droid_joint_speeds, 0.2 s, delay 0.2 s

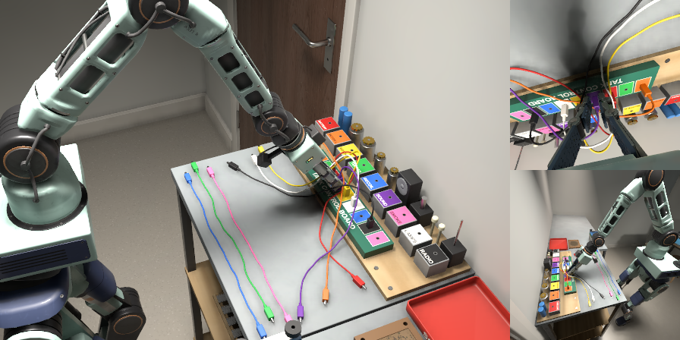R joints 7 38 8 115 3 -7 -11, 631 8 62, 57 5 -82, -8 100 0, 17. Torso joints 398. Base. Camera 159 -909 1009, 22 71 -67, 95 -30 0

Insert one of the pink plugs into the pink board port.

[-0.24, -0.43, -0.28, 0.06, -0.11, 0.62, -0.14, 0.88, -0.001, 0.000, 0.000, 0.00]
